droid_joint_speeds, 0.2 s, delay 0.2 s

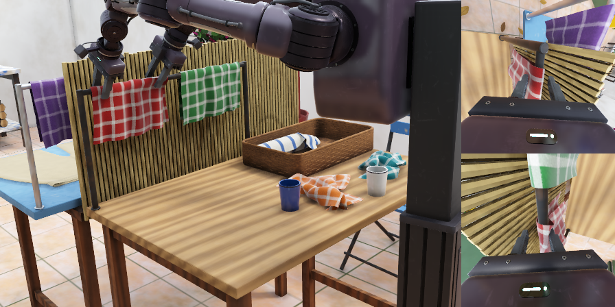R joints 104 2 -105 43 -58 5 50, 759 2 342, 54 19 -82, -84 11 -53, 40. L joints 107 21 -110 50 -59 8 27, 772 189 342, 53 -7 -84, 84 -11 54, 41. Torso joints 794. Camera -448 1068 583, 62 -72 -29, -77 -64 -5

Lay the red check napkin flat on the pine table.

[0.00, 0.05, 0.02, 0.12, 0.00, -0.06, 0.04, 0.71, 0.00, 0.00, 0.00, -0.01, 0.00, 0.01, 0.00, 0.70, 0.000]
